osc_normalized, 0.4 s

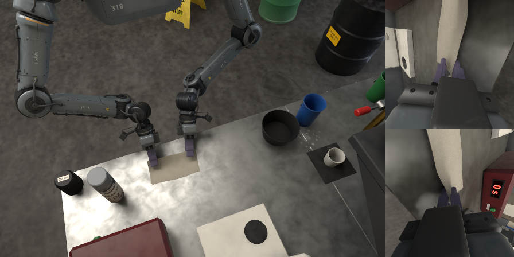R 406 -117 26, 70 -4 -71, 71 -3 70, 10. L 413 30 27, 68 -21 -70, -71 4 -70, 20. Base. Camera 848 -74 1016, -47 13 -87, 32 95 -3

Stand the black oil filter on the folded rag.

[-0.014, 0.001, 0.018, 0.000, 0.000, 0.000, 0.49, -0.011, 0.006, 0.019, 0.000, 0.000, 0.000, 0.49, 0.000, 0.000, 0.000]
